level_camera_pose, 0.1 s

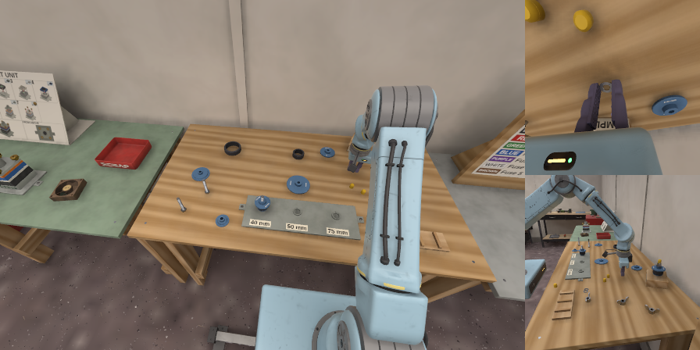R 346 623 577, -1 100 -1, -96 -1 28, 17. Base. Camera 653, 0 76 66, 100 0 0
R586656394499600499404499528017 B500500500

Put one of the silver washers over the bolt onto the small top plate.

R574652388499600499402499518000
